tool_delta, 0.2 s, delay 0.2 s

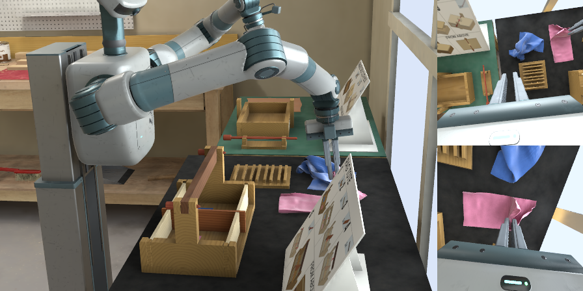R 311 639 1651, 12 99 -2, 99 -13 -11, 8. L 163 415 2038, 30 95 -5, -12 -1 -99, 18. Base. Camera 1559, -1 31 95, 100 3 0

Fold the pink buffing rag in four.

R500495497500500500496 L501500501 B500500500
